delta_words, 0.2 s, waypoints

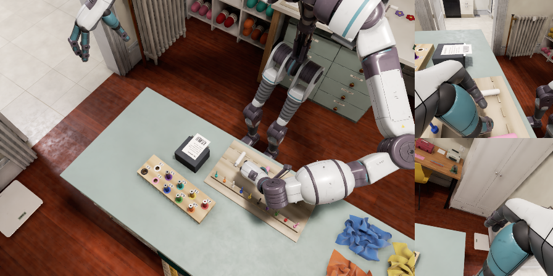R -312 656 691, 1 100 0, -83 1 -56, 119, tips 21 -13 152, 30 130 154, 6 130 155. L 224 1154 490, 31 85 43, 86 -6 -50, 9, tips 22 -37 154, 23 -78 155, 9 -55 93. Base. Camera 1242, 1 87 49, 100 -1 0

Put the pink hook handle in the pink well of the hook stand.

R right 0t500500500m500500500 L right 34 down 23 near 6 tipaway 3 cw 2 close 1t500499500i500499500m500501500 B500500500
